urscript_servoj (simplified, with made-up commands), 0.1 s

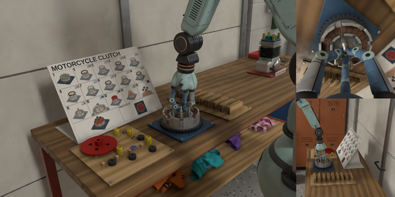R joints -1 24 124 -2 19 3, 425 4 920, 14 -1 -99, 99 -2 14, 5, tips 0 -10 146, 8 6 146, -10 5 146. Torso joints 306. Base. Camera -214 694 1334, 72 -59 -37, -65 -75 -6
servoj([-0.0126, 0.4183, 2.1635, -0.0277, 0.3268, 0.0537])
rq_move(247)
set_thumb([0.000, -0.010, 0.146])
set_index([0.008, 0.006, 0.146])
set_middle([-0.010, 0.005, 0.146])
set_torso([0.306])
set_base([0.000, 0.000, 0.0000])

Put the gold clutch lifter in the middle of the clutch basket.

servoj([-0.0139, 0.4313, 2.1620, -0.0298, 0.3144, 0.0573])
rq_move(255)
set_thumb([0.000, 0.000, 0.141])
set_index([-0.003, -0.002, 0.139])
set_middle([0.002, -0.002, 0.139])
